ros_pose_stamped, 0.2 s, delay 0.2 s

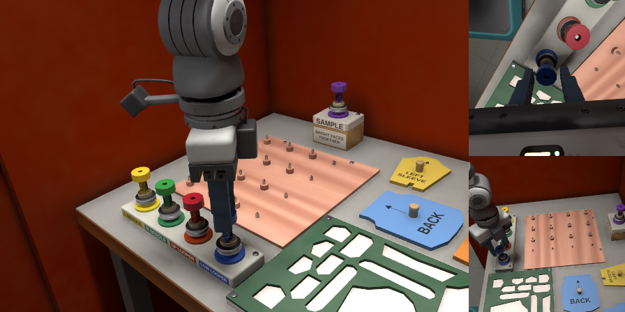R 416 -107 79, 0 1 -100, 99 16 0, 36. Base. Camera 7 -243 368, 86 25 -45, 23 -97 -9
pose: {position: {x: 0.4163, y: -0.1067, z: 0.0791}, orientation: {x: -0.648, y: -0.762, z: -0.002, w: 0.002}}
gripper: {position: 0.0361}
base: {forward: 0.0000, left: 0.0000, turn_left: 0.000}

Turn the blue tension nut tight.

pose: {position: {x: 0.4159, y: -0.1067, z: 0.0798}, orientation: {x: -0.256, y: -0.967, z: -0.001, w: 0.002}}
base: {forward: 0.0000, left: 0.0000, turn_left: 0.001}
